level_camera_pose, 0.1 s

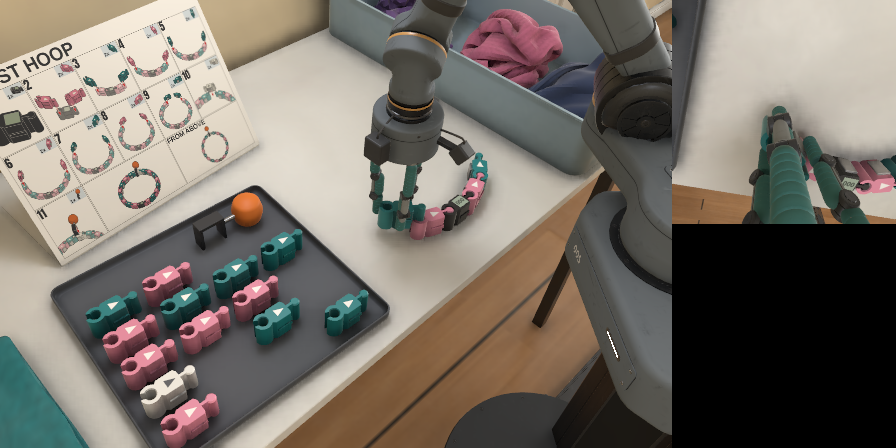R 118 711 703, 0 100 0, -23 0 97, 42. Base. Camera 766, 2 73 68, 100 -3 0
R530678426500600500477500597042 B500500500

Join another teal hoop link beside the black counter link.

R530681426500600500477500597030
